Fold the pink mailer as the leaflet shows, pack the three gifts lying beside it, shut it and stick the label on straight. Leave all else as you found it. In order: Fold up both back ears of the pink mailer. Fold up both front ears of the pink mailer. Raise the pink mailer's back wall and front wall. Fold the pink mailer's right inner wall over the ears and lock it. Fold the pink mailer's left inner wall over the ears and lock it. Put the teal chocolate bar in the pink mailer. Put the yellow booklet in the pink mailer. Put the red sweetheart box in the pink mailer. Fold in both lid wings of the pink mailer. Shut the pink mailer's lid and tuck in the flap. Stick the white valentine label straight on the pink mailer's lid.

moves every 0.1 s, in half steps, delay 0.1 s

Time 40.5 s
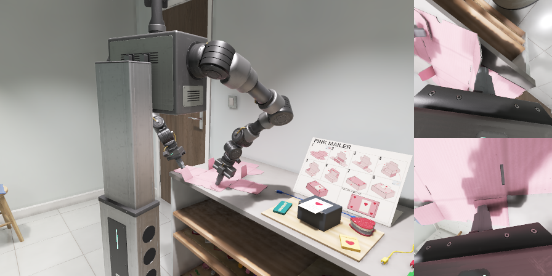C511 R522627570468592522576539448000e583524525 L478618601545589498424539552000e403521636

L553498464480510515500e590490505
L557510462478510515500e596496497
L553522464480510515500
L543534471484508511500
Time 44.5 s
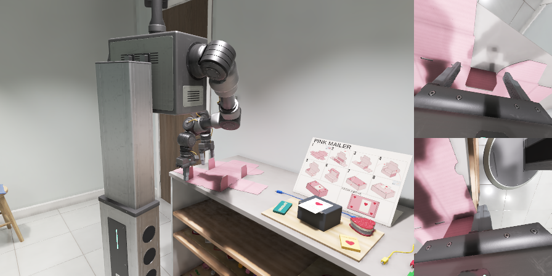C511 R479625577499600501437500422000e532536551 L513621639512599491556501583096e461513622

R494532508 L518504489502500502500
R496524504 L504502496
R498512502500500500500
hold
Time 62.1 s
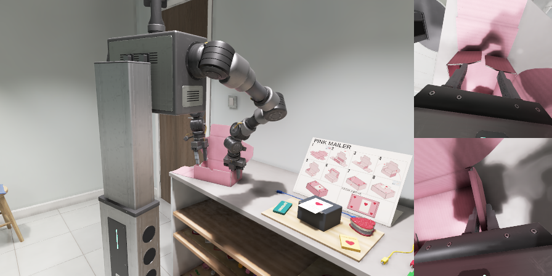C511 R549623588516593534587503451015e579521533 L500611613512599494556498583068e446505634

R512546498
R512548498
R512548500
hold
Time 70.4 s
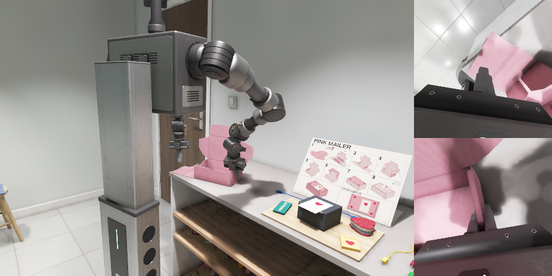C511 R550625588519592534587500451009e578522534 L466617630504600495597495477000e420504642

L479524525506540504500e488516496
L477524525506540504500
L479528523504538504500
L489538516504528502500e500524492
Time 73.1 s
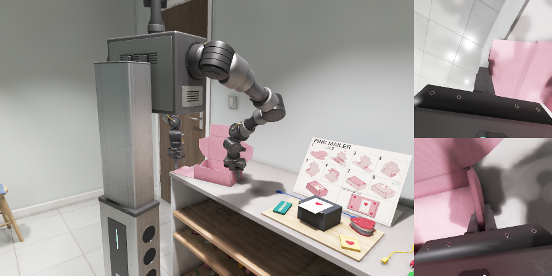C511 R550625588519592534587500451009e578522534 L462630635504599510581502441000e419514638

L514480496515494470500
L514482496505492466500
L514484494497490464500
L514482494489488464500
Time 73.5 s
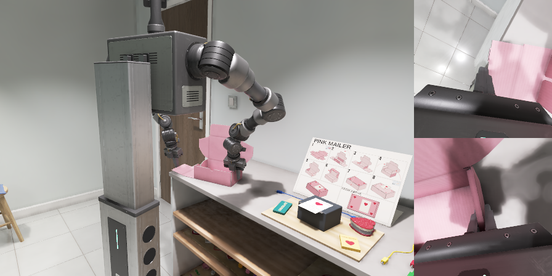C511 R550625588519592534587500451009e578522534 L462626635523595520583492445000e407514639

L514480494483488465500
L516478493479490467500
L516476493479494467500e446494492
L518474493479498467500
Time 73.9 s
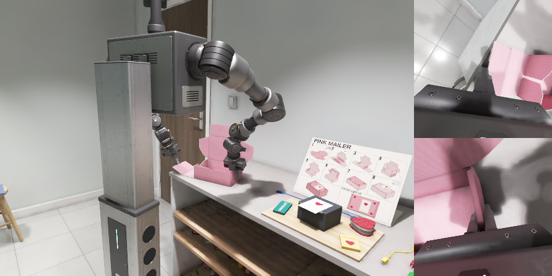C511 R550625588519592534587500451009e578522534 L464622634543589514582467454000e392514638

L524470491479500465500
L530464487481500467500
L541454483487500472500
L551448480491498480523
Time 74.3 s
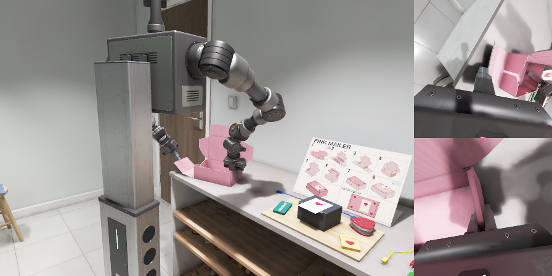C511 R550625588519592534587500451009e578522534 L468613631564577503572443460000e382513635

L557452482496498488500
L558460484498500492540
L560468484498500492540e528498509
L561476482498498492540
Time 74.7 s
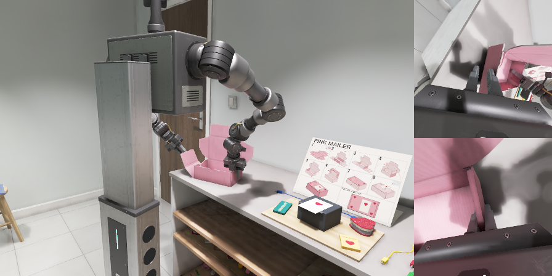C511 R550625588519592534587500451009e578522534 L478605627568573502568437462027e384513636

L567486474498496492531
L575494468498496490500
L577506464496498490500
L573516466496500492500
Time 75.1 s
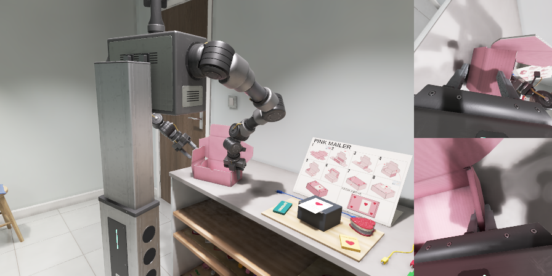C511 R550625588519592534587500451009e578522534 L491602621573568503564432464065e391516637

L563530470e558538488
L553538474498500498500e554536486
L537538483e542530487
L526530491
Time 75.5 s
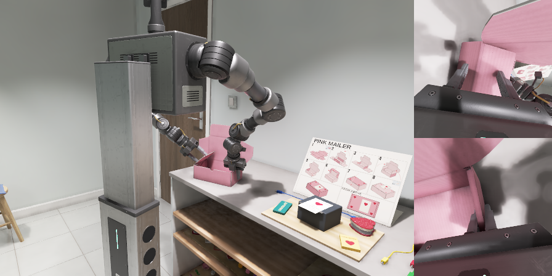C511 R550625588519592534587500451009e578522534 L503607615575566501562429466065e402523634

L514518498
hold
hold
hold
L506510502504500508500
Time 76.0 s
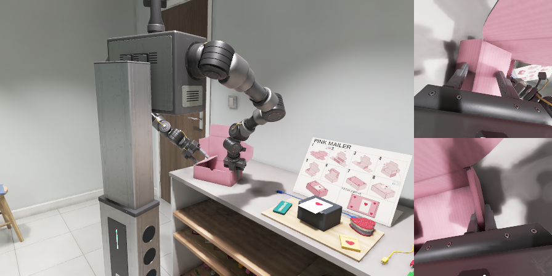C511 R550625588519592534587500451009e578522534 L504610614575566501562429466065e405526633

L508512500509500516500
L510514500513502526500
L510514500515502532500
L510514500517500533500
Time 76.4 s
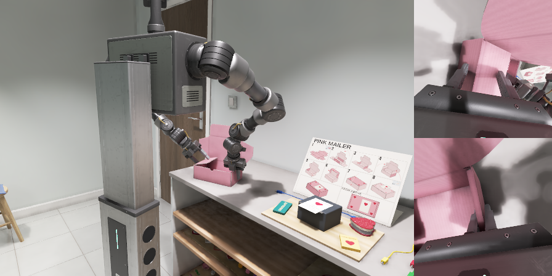C511 R550625588519592534587500451009e578522534 L505611613569572505568438462065e410525634

L508512502519500535496
L506512504519500535500
L506514504519500535500e590482491
L504514504519500535500
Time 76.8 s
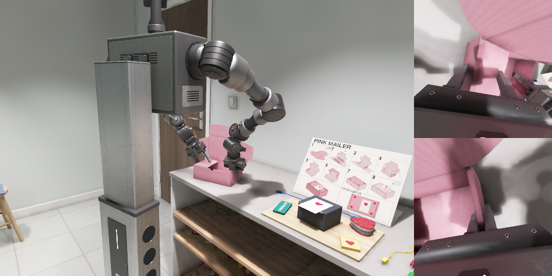C511 R550625588519592534587500451009e578522534 L506613613551585515580460455062e423521634

L504516506519502535493
L502518508519500535500
L504522506519500533488
L498534508515500524500
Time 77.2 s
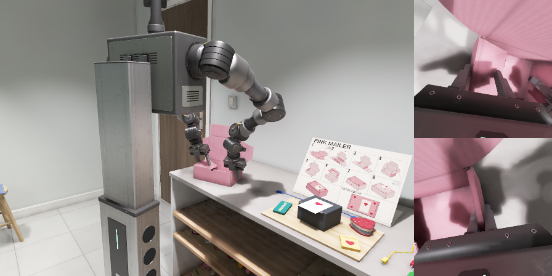C511 R550625588519592534587500451009e578522534 L505615613529592526586486452054e441520630

L502548506506500512490
L498554508500500506490
L502544504498500500495
L494532508500500500497
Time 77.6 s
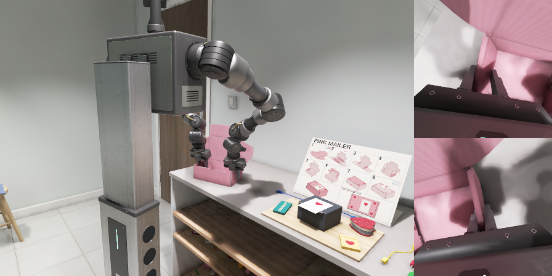C511 R550625588519592534587500451009e578522534 L503622615518593533587501451030e448524624

L486520510500500500490
L486510512500500500494
L488506512500500502486
L488502512
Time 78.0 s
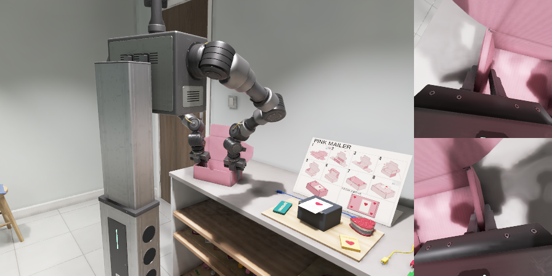C511 R550625588519592534587500451009e578522534 L503624615520592532587498451026e446524625

R504524502 L490498512502500506490
L490494512502500506490
L490494510502500506490
L490498510502500506490
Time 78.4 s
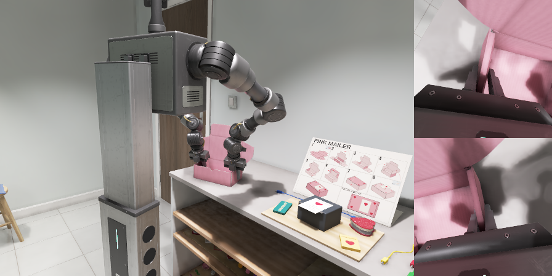C511 R550625588518592534587501451009e579522533 L502623615521592532587497451022e445524626

hold
R502524502 L492504510
L494504510502500508490
hold
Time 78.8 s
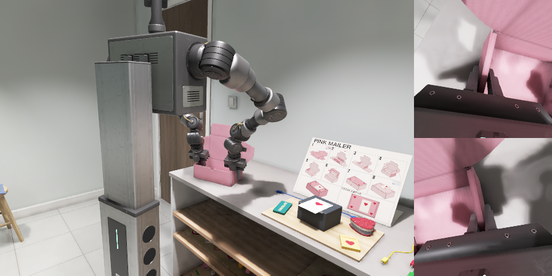C511 R550625588518592535587502451009e579522533 L502622615521592532587497451019e444523626

hold
R502524502
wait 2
L494504508502500506510
L494504508502500506509
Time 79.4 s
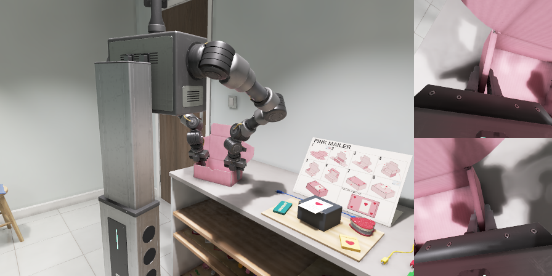C511 R550625588518592534587501451009e579522533 L502622615521593532587497451017e445523626

hold
hold
L500506506
L502514504
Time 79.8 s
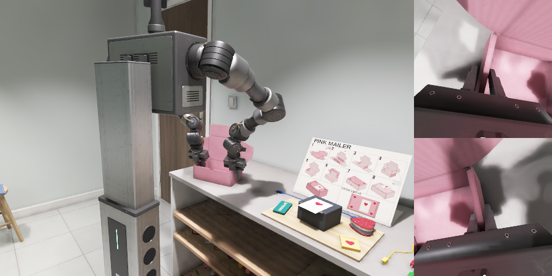C511 R550625588519592534587500451009e578522534 L501622616519593532587499451026e445523626

L502520504
L502524504
L500520506
hold
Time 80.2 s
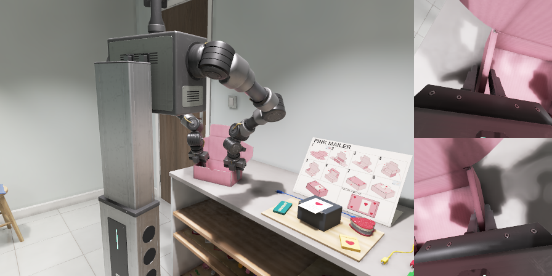C511 R550625588519592534587500451009e578522534 L501625616519593532587499451026e446525625

hold
hold
L500506506500500502474
hold
hold
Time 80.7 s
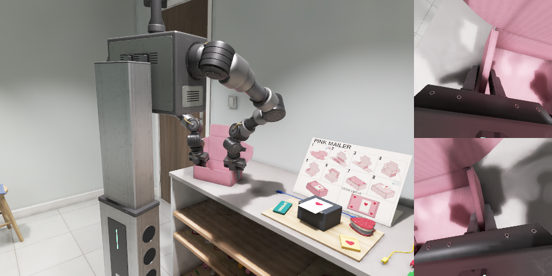C511 R550625588519592534587500451009e578522534 L502626615519593532587499451024e446525624

hold
hold
L504506502
hold
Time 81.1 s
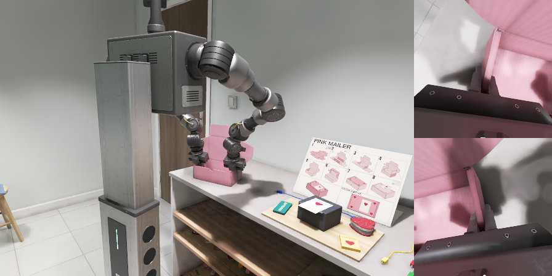C511 R549625588519592534587500451009e578522534 L501626616518593532587500452009e446525625

hold
L504502504
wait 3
L504502502500500500510
hold
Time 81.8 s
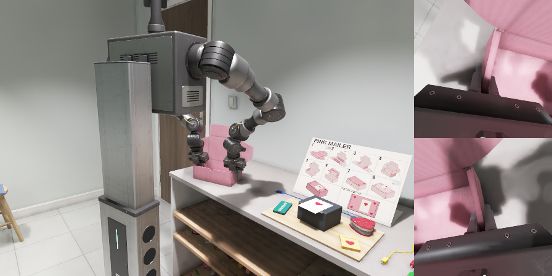C511 R549625588519592534587500451009e578522534 L501625616518593532587500451009e446525625

L504504502
L504510502
L504516502
L502518502500500500491
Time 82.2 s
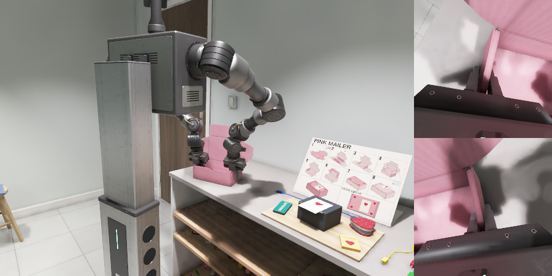C511 R549625588519592534587500451009e578522534 L501626616518593532587500451019e446525625

L502522504
L502524504502500500500
L502524504
hold
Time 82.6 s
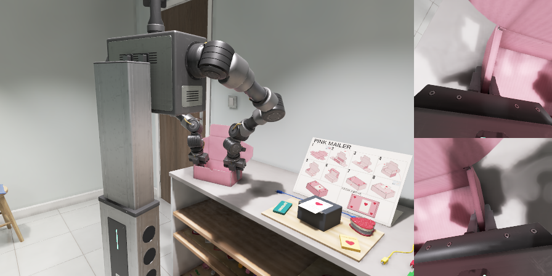C511 R549625588519592534587500451009e578522534 L501627616517593531588500452010e446526624

hold
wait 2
R506516502 L504516504
R506510504 L504510504
R508504508 L504504508
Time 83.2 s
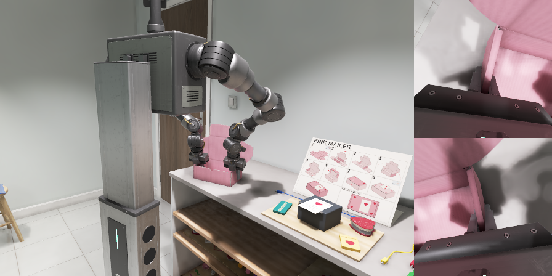C511 R549625588519592534587500451009e578522534 L501627616517594531588500452010e446526624

R510500512 L508500514
R515498520498502502500 L515498526504504498500
R515496526498504502500 L517498535504506498500
R515498530498506502500 L519500539504506498500
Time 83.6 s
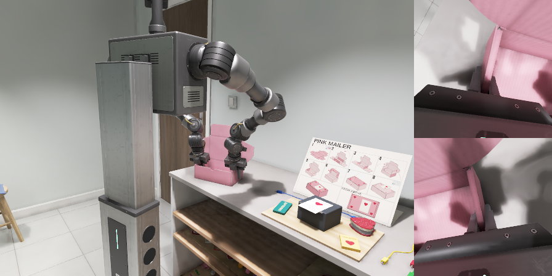C511 R552625591519592534587500450009e578521535 L503627619517594531587500451010e446524625

R513500528498506502500 L517502539504506498500
R511504518 L513504528
R506506510 L509506518
R504506504498502502500
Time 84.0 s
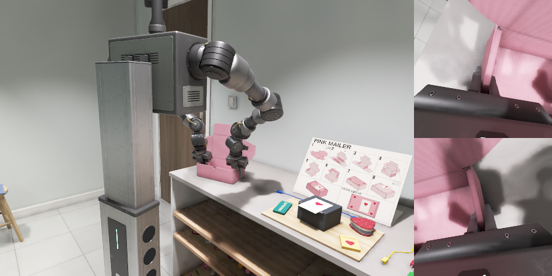C511 R554625596520592533585500448009e576521536 L506627625519593530586500448010e447523625

L502508508504502498500
L500508506
hold
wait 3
R500502502500500500500 L500502502500500500500
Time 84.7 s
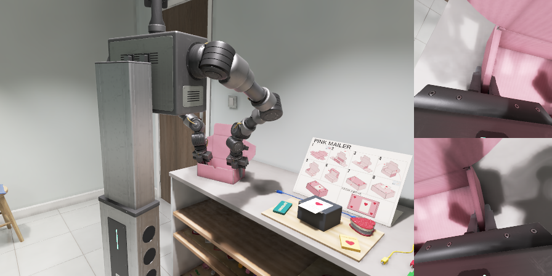C511 R554625596520592533585500448009e576521537 L506627625519593531585500448010e447523625

hold
hold
hold
hold
R500502500
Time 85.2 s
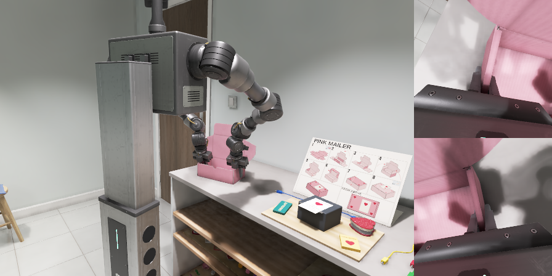C511 R554625596520592533585500448009e576521537 L506627625518594530585500448010e447523625

R498502498498500500500 L500502502504502498500
R498502498498502500500 L498504502
R496504498 L498504502506502498500
hold
R498504498
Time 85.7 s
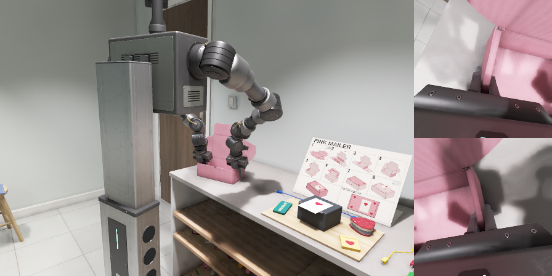C511 R554625596520592533585500447009e576521537 L506627625519593531585500447010e447523625

hold
R498504498498500502500
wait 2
R496498498498500500515 L498494500504500498513
R494490496498500500520 L496482498504500498519
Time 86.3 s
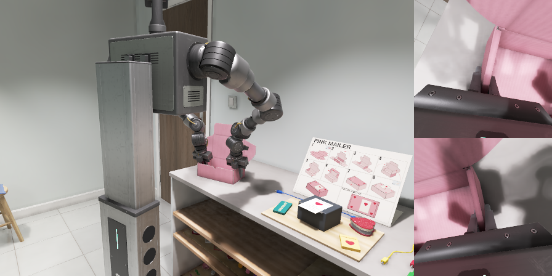C511 R554625596520592533585500447009e576522537 L506627625519593531585500447010e447523625

R490470488502500500500 L494462490508500496500
R485450478504502500509 L489446478508502494524
R479432467504500502500 L483432467502502492500
R477422459502500508509 L477424463496500494529
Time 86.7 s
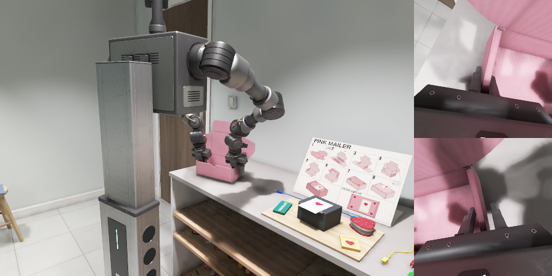C511 R552619594520592534585501447034e579519536 L505620623521592534585500447010e445520628

R482418445497500516500 L473418463488504496500
R494426428489500522508 L469416471484512499500e465446537
R521452413481502519500e556452448 L466430489486522504500e465440537
R545480401474502513509e550460444 L466446507492530512500e471444529
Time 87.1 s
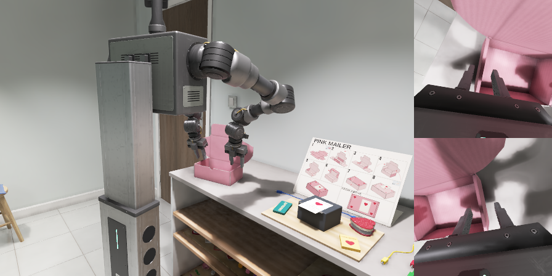C511 R549604583512594532585508447051e588511529 L499604616525593527583494444039e438512635

R559498394470502511500e546472437 L469460521497534516500
R563502392470502511510e542476433 L473468527499536516500
R563502394472502509500e538476433 L473472529501534516500
R565500394474502507500e536476429 L471472529501536516491
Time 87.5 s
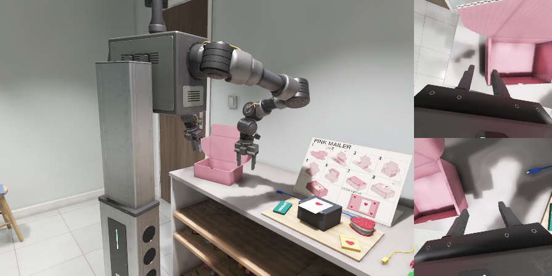C511 R561601560503599512583504445070e600503513 L493594620521596518566499425039e432500641

R563502396480500505500e533480421 L471470529501536516500
R561502398488500504500e531482409 L471472529500536514500
R561500398494500502500 L475470531500536514500
R559500398 L479472531500536512500
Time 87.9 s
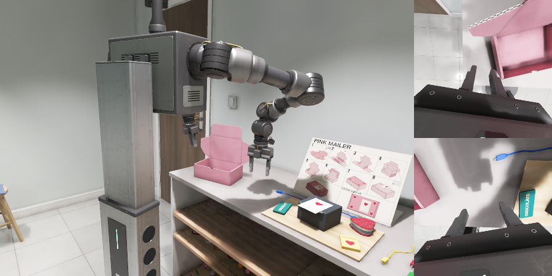C511 R572601542500600501583500444070e605500500 L487589625516598515548505413030e429494643

R559500398 L483470531500538510500
R559504400 L485472530500538508500
R555518406 L491472532498538506500
R549538416 L493476532498538504500
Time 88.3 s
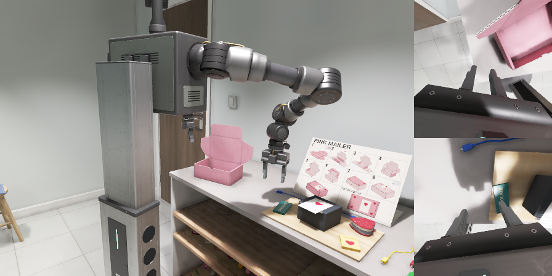C511 R585602519500600500583500444070e608496472 L483582632512599511520508402030e424486645

R532566447 L499476532498538502500
R515582478e492536508 L501476534496538500500
R504572496 L505476536496538500500
R500544502 L507478534494538498500
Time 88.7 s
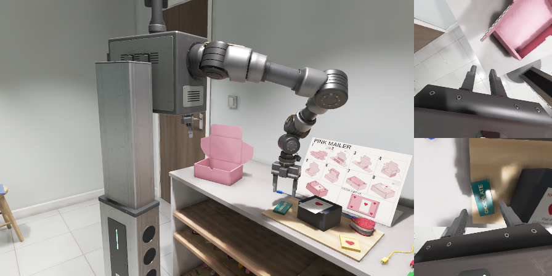C511 R591613509500600500583500444070e607500468 L483578638513599506496507400030e421482645

R498520502 L507478532494538498500
L507476530494538496500
L507476528496538496500
L507476530496538496500
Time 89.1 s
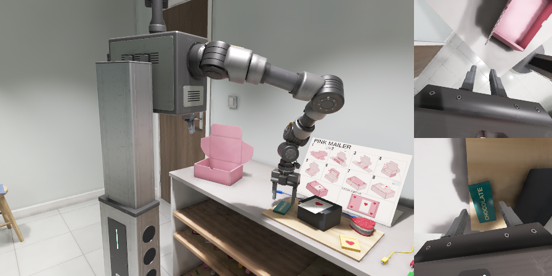C511 R591619510500600500583500444070e607504470 L485573645515599498470503405030e419479646

L507480526496532498500
L505486522496526498500
L502492512498514500500
L500496504500506500500
